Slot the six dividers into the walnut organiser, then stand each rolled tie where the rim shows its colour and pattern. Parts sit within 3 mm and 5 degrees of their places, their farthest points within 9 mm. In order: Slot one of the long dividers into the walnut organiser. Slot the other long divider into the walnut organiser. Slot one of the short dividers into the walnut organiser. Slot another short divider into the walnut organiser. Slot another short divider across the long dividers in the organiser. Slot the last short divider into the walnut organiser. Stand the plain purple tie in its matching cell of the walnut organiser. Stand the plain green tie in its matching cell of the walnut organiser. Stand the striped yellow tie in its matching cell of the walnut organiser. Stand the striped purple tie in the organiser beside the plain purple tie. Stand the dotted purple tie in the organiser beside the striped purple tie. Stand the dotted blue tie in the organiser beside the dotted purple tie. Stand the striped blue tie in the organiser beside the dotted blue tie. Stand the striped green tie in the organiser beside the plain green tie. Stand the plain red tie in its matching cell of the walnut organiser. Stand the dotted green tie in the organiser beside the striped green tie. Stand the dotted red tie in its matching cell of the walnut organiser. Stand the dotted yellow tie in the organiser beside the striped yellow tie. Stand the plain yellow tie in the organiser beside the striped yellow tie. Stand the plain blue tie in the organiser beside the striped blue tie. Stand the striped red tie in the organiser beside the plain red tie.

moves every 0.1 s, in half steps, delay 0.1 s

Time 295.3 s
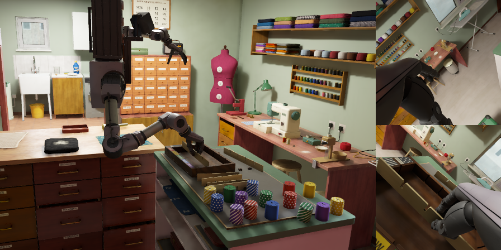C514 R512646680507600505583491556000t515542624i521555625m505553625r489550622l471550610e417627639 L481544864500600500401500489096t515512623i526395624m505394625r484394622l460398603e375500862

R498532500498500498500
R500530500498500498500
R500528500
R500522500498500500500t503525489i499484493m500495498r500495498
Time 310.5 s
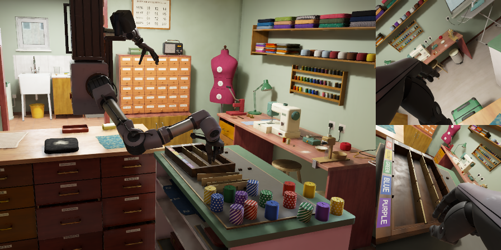C514 R531641640502600508525492596014t515532624i522562625m505561625r489540566l473537560e447610605 L432544838500600500406500465096t515512623i526395624m505394625r484394622l460398603e332500815

B460439553
B459437554
B459437554
B459438553
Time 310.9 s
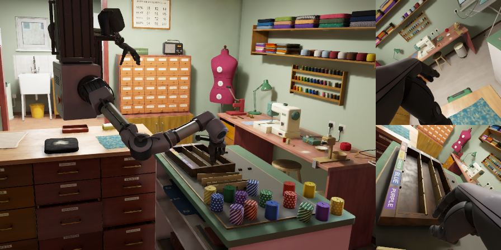C514 R533641636500600508510492599014t515532624i522562625m505561625r489540566l473537560e456610588 L404544815500600500413500451096t515512623i526395624m505394625r484394622l460398603e309500778

B460440552
B460440551
B462444548
B465448545
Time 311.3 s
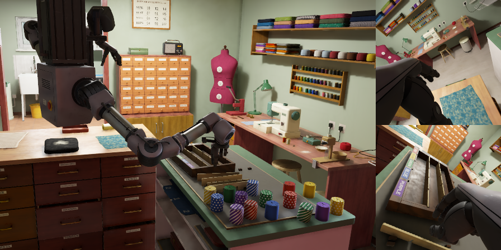C514 R535641632499600508497492600014t515532624i522562625m505561625r489540566l473537560e466610572 L384544793500600500420500440096t515512623i526395624m505394625r484394622l460398603e292500737

B467451543
B470455539
B472460535
B476465531
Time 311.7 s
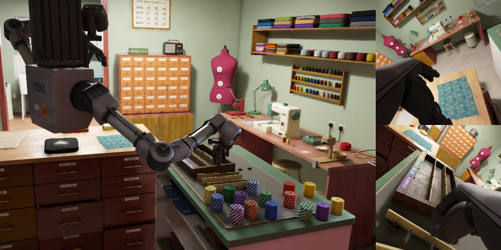C514 R537641628498600508483492598014t515532624i522562625m505561625r489540566l473537560e477610561 L366544766500600500429500429096t515512623i526395624m505394625r484394622l460398603e284500702

B479470527
B483476521
B487482516
B491488511
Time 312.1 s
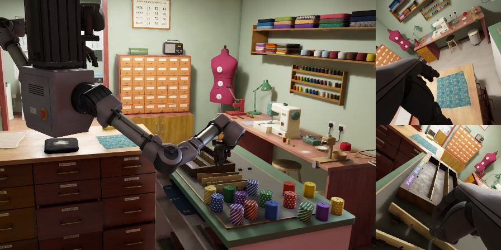C514 R539641626498600508476492597014t515532624i522562625m505561625r489540566l473537560e484610554 L357544752500600500434500424096t515512623i526395624m505394625r484394622l460398603e280500680

B495494506
hold
hold
hold
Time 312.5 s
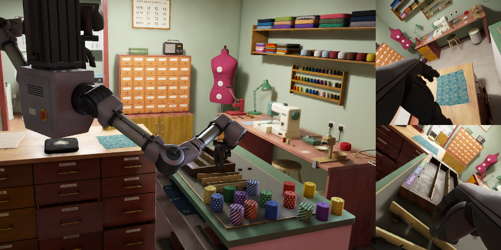C514 R539641626497600508475491596014t515532624i522562625m505561625r489540566l473537560e486610553 L356544749500600500436500423096t515512623i526395624m505394625r484394622l460398603e280500674

hold
R500516502
R502534502
R502546502
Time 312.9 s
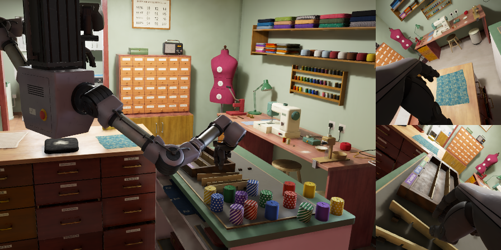C514 R539643626497600508475491596014t515532624i522562625m505561625r489540566l473537560e486611553 L356544749500600500436500423096t515512623i526395624m505394625r484394622l460398603e280500674

R502548502t500502500m500498500
R500542502t500505500i500496500m500495500
R500534500t500505500m500495500
R500520500t500505500m500495500
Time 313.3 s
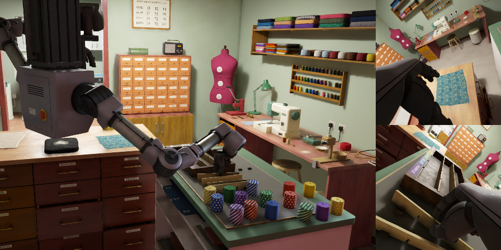C514 R540651627497600508475491596011t515534624i522561625m505559626r489540566l473537560e484614556 L356544749500600500436500423096t515512623i526395624m505394625r484394622l460398603e280500674

R500508500t500505500i500496500m500495500
R500502500t500505500i500496500m500495500
Rt500501500m500499500
Rt500502499m500498499
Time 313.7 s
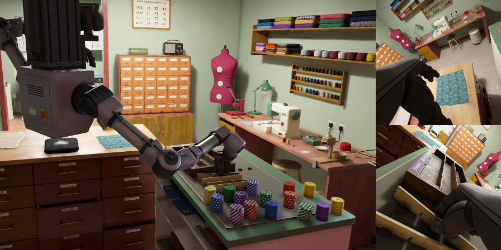C514 R540654627497600508475491596001t515539625i521556625m505554626r489540566l473537560e483615556 L356544749500600500436500423096t515512623i526395624m505394625r484394622l460398603e280500674

Rt502516494i500494498m500492496r500500499l500500499
Rt503529487i499488495m500486492r500500497l500500497
Rt505537480i499483492m500482489
R500496500t505535481r500500497l500500497
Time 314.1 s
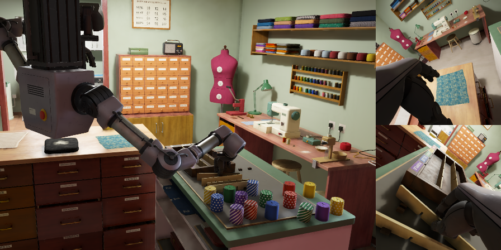C514 R540654627497600508475492596000t515541624i521555625m505553625r489540564l473537558e483615556 L356544749500600500436500423096t515512623i526395624m505394625r484394622l460398603e280500674

R500472500r500500497l500500498
R498442504500498498500l500500498
R494424523r500500497l500500498
R484424548500496500500
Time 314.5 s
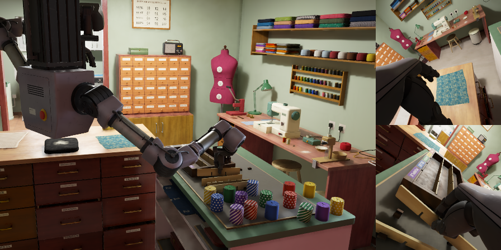C514 R539646627498600508474492596000t515542624i521555625m505553625r489540561l473537555e484613555 L356544749500600500436500423096t515512623i526395624m505394625r484394622l460398603e280500674

R470448577500494502500r500501497l500501498
R464478597500492502500
R459498608500490502500
R461500608500490500500i499483492r500501498l500501498
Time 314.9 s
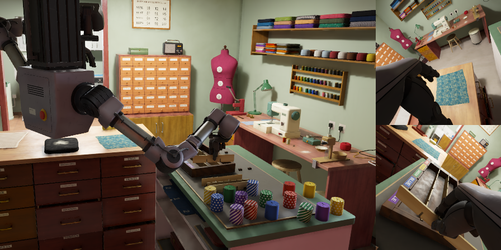C514 R533637644497600508470491595000t515542624i521555625m505553625r488541558l473538553e485616569 L356544749500600500436500423096t515512623i526395624m505394625r484394622l460398603e280500674

R461502606500490500500
R459502608500490500500
R459500610500490500500
R461498608502490500500r500501500l500501500
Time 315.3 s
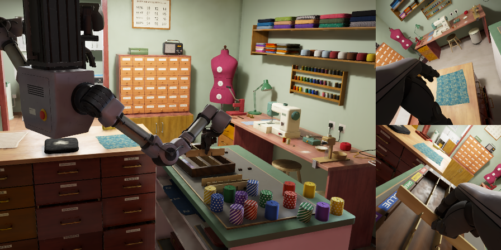C514 R526638664496600508463491593000t515542624i521555625m505553625r488542556l473539551e479619593 L356544749500600500436500423096t515512623i526395624m505394625r484394622l460398603e280499674

R459500610502490500500
R459500608500490498500
R459500610500490500500
R461502606502492500500
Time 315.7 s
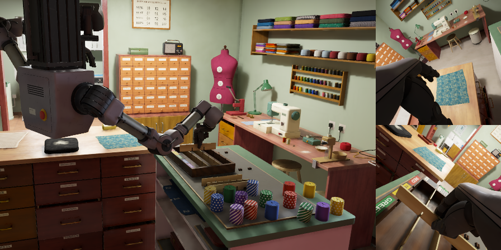C514 R516638689495600508456491589000t515542624i521555625m505553625r488543556l472540551e472615615 L356544749500600500436500423096t515512623i526395624m505394625r484394622l460398603e280499674

R469510585502494500500
R477518560500494498500
R489514533
hold
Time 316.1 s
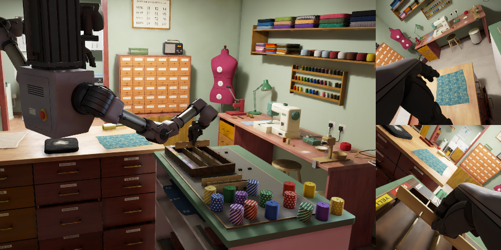C514 R510640705495600507451491587000t515542624i521555625m505553625r488543556l472540551e468606629 L356544749500600500436500423096t515512623i526395624m505394625r484394622l460398603e280500674

hold
hold
hold
hold
R502506500502498502500
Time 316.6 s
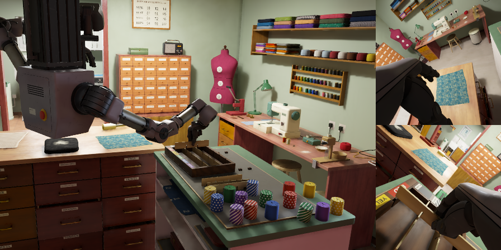C514 R510640706495600508451491587000t515542624i521555625m505553625r488543556l472540551e467605630 L356544749500600500436500423096t515512623i526395624m505394625r484394622l460398603e280500674

R502512500504494502500
R502514500t505533482i499482491
R502516502
R502518500
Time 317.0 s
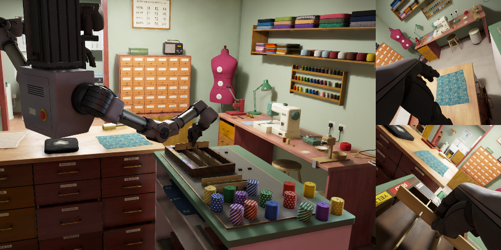C514 R510642706494599509449489586000t515542624i521555625m505553625r488543556l472540551e468605630 L356544749500600500436500423096t515512623i526395624m505394625r484394622l460398603e280500674

R500516500
hold
hold
hold
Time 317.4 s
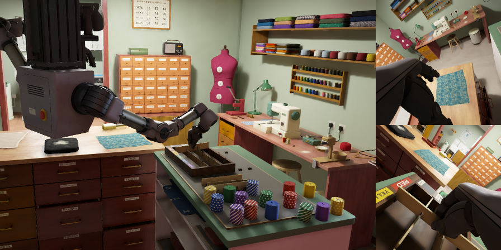C514 R510645706494599509449489585000t515542624i521555625m505553625r488543556l472540551e468605630 L356544749500600500436500423096t515512623i526395624m505394625r484394622l460398603e280500674

R500518500498500502500
R500534500498500504500
R500536500498500504500
R500530500498500504500t504526488i499486494m500487493
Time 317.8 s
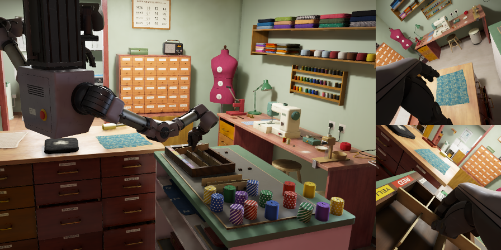C514 R510648706493599509449489585000t515542624i521555625m505553625r488543556l472540551e468604630 L356544749500600500436500423096t515512623i526395624m505394625r484394622l460398603e280500674

R500520500t501509497i500495498m500495498
R500510500t500499500i500501500m500500499
Rm500501500
Ri500501500
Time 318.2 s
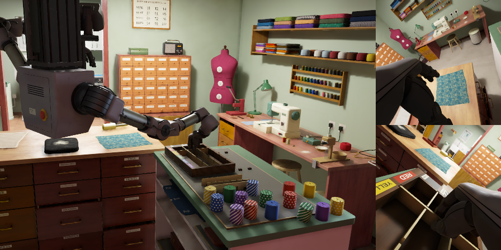C514 R510652706491599508449489585000t515540624i521556625m505553625r488543556l472540551e469602631 L356544749500600500436500423096t515512623i526395624m505394625r484394622l460398603e280500674

Rt500500499i500501500m500501500
Rt500498500i500503500m500503500
Rt500492500i501507500m500508500r500499503l500499502
Rt500490500i501507500m500509500r500498506l500499504
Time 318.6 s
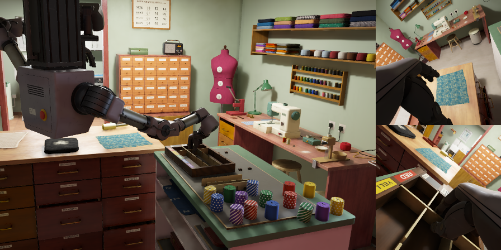C514 R510653706491599508449489586003t515539624i521558625m505555625r488543556l472540551e469602631 L356544749500600500436500423096t515512623i526395624m505394625r484394622l460398603e280500674

Rt500493500m500505500r500497507l500499504
Rt500498500i500501500r500499506l500499505
R500494500t500499500m500501500r500500504l500499504
R500472500r500500503l500499503
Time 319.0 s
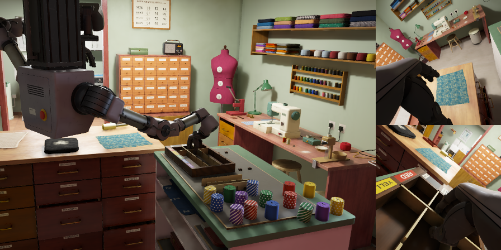C514 R510653706491599508449489586018t515530624i522564625m505563625r489540563l473538556e469602631 L356544749500600500436500423096t515512623i526395624m505394625r484394622l460398603e280500674

R502446496l500500502
R510430475l500500501
R520430448498502500500
R531456419498504498500
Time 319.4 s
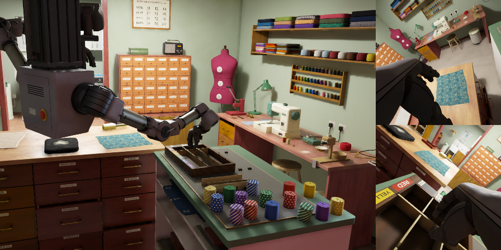C514 R511643704492599508449489585019t515530624i522564625m505564625r489540566l473538559e470604629 L356544749500600500436500423096t515512623i526395624m505394625r484394622l460398603e280500674

R536484403
R537500393500502500500
R539500392500504500500
R539502394498504500500
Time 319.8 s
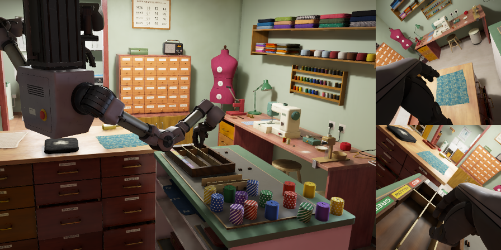C514 R518637685493599508451490587019t515530624i522564625m505564625r489540566l473538559e474613615 L356544749500600500436500423096t515512623i526395624m505394625r484394622l460398603e280500674

R541502390498504500500
R539500394500504500500
R537500395500504498500
R539500394
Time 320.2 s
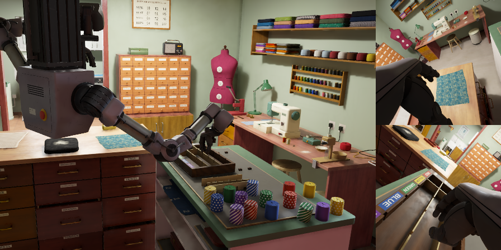C514 R526637663494600508454490588019t515530624i522564625m505564625r489540566l473538559e481617595 L356544749500600500436500423096t515512623i526395624m505394625r484394622l460398603e280500674

R539500396498502500500
R539500394498504500500
R539502394
R537502397500504498500
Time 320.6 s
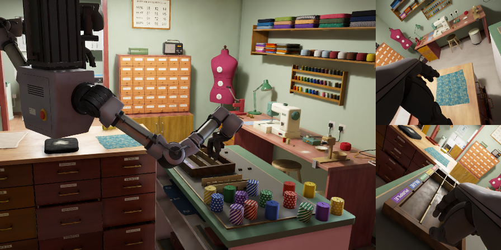C514 R534637644495600507455492589019t515530624i522564625m505564625r489540566l473538559e487614574 L356544749500600500436500423096t515512623i526395624m505394625r484394622l460398603e280500674

R538504400
R529518417
R520528448500502500500
R508524475
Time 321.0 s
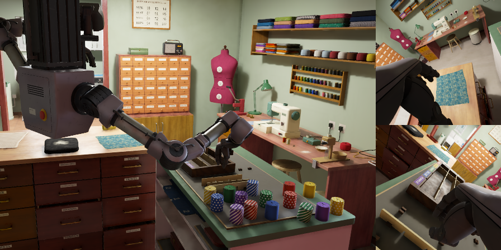C514 R542639621497600507458492590019t515530624i522564625m505564625r489540566l473538559e489607557 L356544749500600500436500423096t515512623i526395624m505394625r484394622l460398603e280500674

hold
hold
hold
R500516500
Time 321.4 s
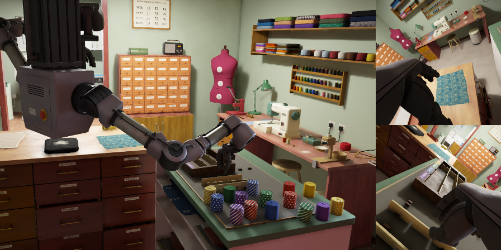C514 R543642617497600507458492591019t515530624i522564625m505564625r489540566l473538559e489607555 L356544749500600500436500423096t515512623i526395624m505394625r484394622l460398603e280500674

R500532500
R498544500
R500544502t500501500m500498500
R500544502t500504500i500496500m500495500
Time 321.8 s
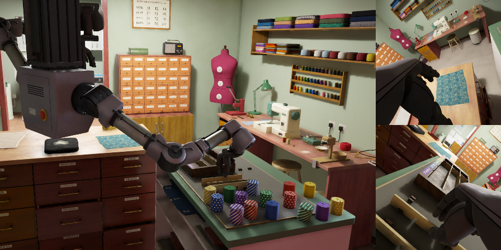C514 R543648617497600507458492591019t515530624i522564625m505564625r489540566l473538559e488609556 L356544749500600500436500423096t515512623i526395624m505394625r484394622l460398603e280500674

R500534500
R498520498t500504500i500496500m500495500
R500508500t500504500i500496500m500495500
R500502500i500496500m500495500
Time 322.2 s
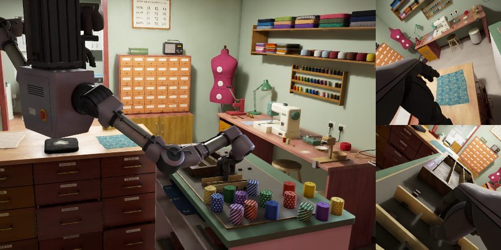C514 R543654617496600507458492591011t515534624i522560625m505559625r489540566l473538559e486612557 L356544749500600500436500423096t515512623i526395624m505394625r484394622l460398603e280500674

Rt500504500i500496500m500495500
Rt500504500i500496500m500495500
Rt500504500i500496500
Rt500499500i500495500m500500499
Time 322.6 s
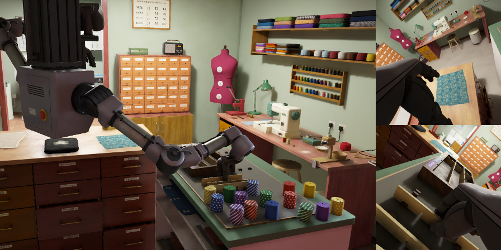C514 R543655618497600507458492591002t515538624i521556625m505554626r489540566l473538559e486612557 L356544749500600500436500423096t515512623i526395624m505394625r484394622l460398603e280500674

Rt501507498i500497499m500495498
Rt503521492i499491496m500489494r500500497l500500498
Rt504533483i499485492m500483490
Rt505534481i499483491m500483489r500500497l500500497
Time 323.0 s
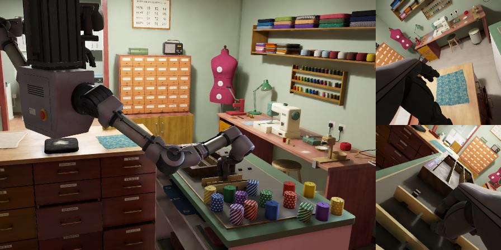C514 R543655618497600507458492591000t515540624i521554625m505552626r489540564l473538558e486612557 L356544749500600500436500423096t515512623i526395624m505394625r484394622l460398603e280500674

R502500498t505533482i499482491m500482489r500500497
Rr500500497l500500498
Rt505532483r500500497l500500498
Rr500501497l500500498
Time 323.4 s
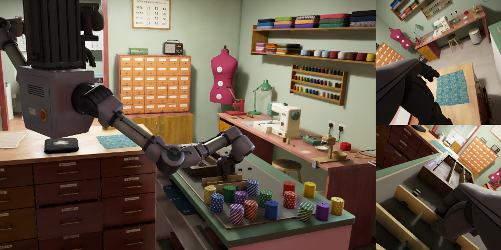C514 R543655617497600507458492590000t515541623i521554625m505552625r489540561l473538556e486612557 L356544749500600500436500423096t515512623i526395624m505394625r484394622l460398603e280500674

hold
R500486500r500501497l500501498
R500462500
R499436508
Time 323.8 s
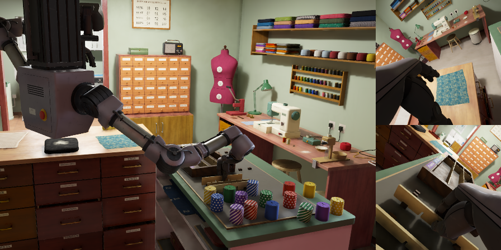C514 R543654617497600507458492591000t515541623i521554625m505552625r488541558l473538554e486611557 L356544749500600500436500423096t515512623i526395624m505394625r484394622l460398603e280500674

R492420525r500501499l500501498
R482430552500498500500
R473462581
R464490599502496502500
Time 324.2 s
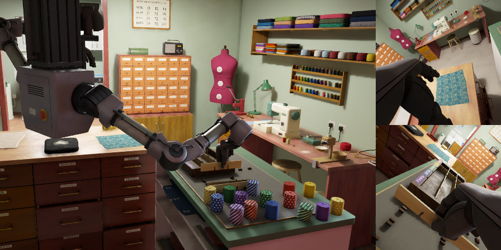C514 R541639624497600507458493590000t515541623i521554625m505552625r488542556l472539551e488608558 L356544749500600500436500423096t515512623i526395624m505394625r484394622l460398603e280500674

R463498605
R464498601500496500500
R464500601500496500500
R463502603502496500500
